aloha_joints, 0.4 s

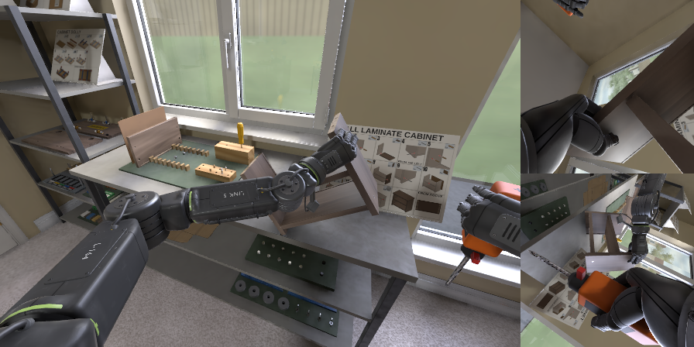R joints 123 69 -111 139 35 -55 0, 512 -204 1045, 86 -38 -35, 39 92 -4, 28, tips 13 16 106, 22 66 109, 4 48 100, -10 47 98, -28 70 93. L joints 74 35 -76 100 -40 -33 51, 668 36 1066, 100 1 0, 0 82 -58, 9, tips 13 -28 104, 18 -49 105, 2 -50 105, -11 -47 102, -24 -49 93. Torso joints 601. Base. Head 23 32. Camera 136 32 1293, 78 33 -53, 38 -92 0
[1.296, 0.618, -1.330, 1.738, -0.706, -0.576, 0.882, 0.11, 0.013, -0.028, 0.104, 0.018, -0.049, 0.105, 0.002, -0.050, 0.105, -0.011, -0.047, 0.102, -0.024, -0.049, 0.093, 2.148, 1.196, -1.934, 2.431, 0.619, -0.953, 0.001, 0.35, 0.013, 0.016, 0.106, 0.022, 0.066, 0.109, 0.004, 0.048, 0.100, -0.010, 0.047, 0.098, -0.028, 0.070, 0.093, 0.601, 0.000, 0.000, 0.000, 0.394, 0.559]

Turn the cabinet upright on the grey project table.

[1.288, 0.618, -1.322, 1.738, -0.716, -0.579, 0.894, 0.00, 0.020, -0.073, 0.070, 0.016, -0.019, 0.087, 0.005, -0.032, 0.095, -0.010, -0.042, 0.100, -0.022, -0.042, 0.090, 2.172, 1.228, -1.934, 2.439, 0.651, -0.974, -0.024, 0.17, 0.011, 0.041, 0.102, 0.020, 0.050, 0.108, 0.004, 0.035, 0.092, -0.009, 0.036, 0.092, -0.028, 0.071, 0.093, 0.601, 0.000, 0.000, 0.000, 0.394, 0.559]
